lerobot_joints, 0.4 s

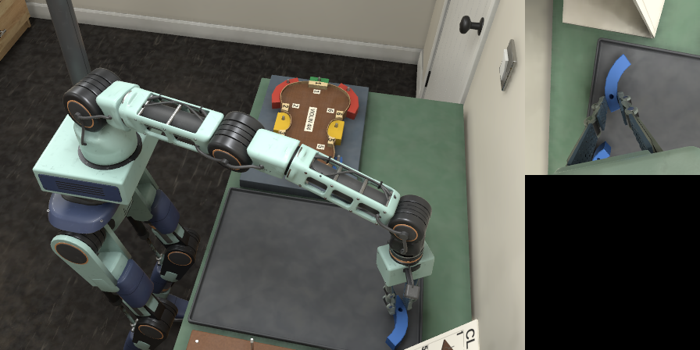R joints 19 77 14 26 -14 71 51, 741 -199 45, 11 -3 -99, -89 -44 -8, 24. Torso joints 408. Base. Camera 578 -859 1150, -14 65 -75, 98 20 0
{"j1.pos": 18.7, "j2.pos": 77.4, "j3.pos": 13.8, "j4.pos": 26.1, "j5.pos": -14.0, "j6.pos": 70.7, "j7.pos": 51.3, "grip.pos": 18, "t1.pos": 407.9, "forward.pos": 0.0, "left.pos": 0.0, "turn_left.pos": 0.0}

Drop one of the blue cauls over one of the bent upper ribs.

{"j1.pos": 18.7, "j2.pos": 73.9, "j3.pos": 13.6, "j4.pos": 28.7, "j5.pos": -13.7, "j6.pos": 71.8, "j7.pos": 52.1, "grip.pos": 9, "t1.pos": 408.1, "forward.pos": -0.2, "left.pos": 0.0, "turn_left.pos": 0.0}
